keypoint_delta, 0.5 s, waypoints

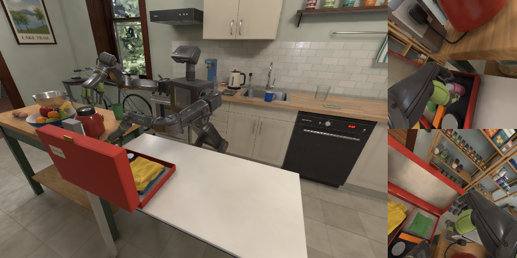R -478 272 822, -3 100 -9, -48 -10 -87, 21, tips 15 29 124, 21 65 125, 4 65 125, -12 66 121, -28 68 109. L -479 595 922, -2 100 -2, 95 3 31, 24, tips 15 -26 124, 20 -65 125, 4 -67 125, -12 -60 122, -27 -63 109. Base. Camera 1469, 0 45 89, 100 -1 0

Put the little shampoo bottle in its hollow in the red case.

R500500500502500504498500496t500500500i500500499m500501500r500501500l500500500 L501506500486500495513500504t500490498i500505498m500504499r500500500l500500500 B500500500
